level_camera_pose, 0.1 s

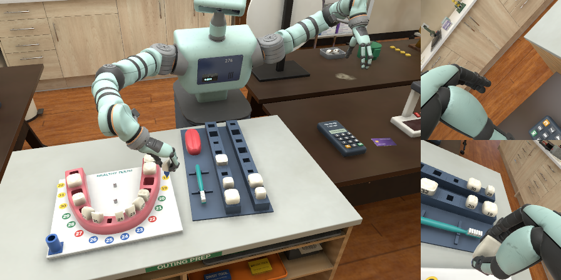R -120 593 707, 7 97 24, 96 0 -27, 16, tips 13 23 104, 17 51 106, 4 52 105. L 512 441 1098, 0 100 0, -26 0 97, 81, tips 13 10 103, 18 -89 104, 3 -90 105. Base. Camera 733, 0 58 81, 100 0 0
R470648427507597524596500473016t500500500i500500500m500500500 L628610525500600500474500597081t500500500i500500500m500500500 B500500500

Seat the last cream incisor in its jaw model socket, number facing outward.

R462648418514597520582500443002t502516495i499488496m500495498
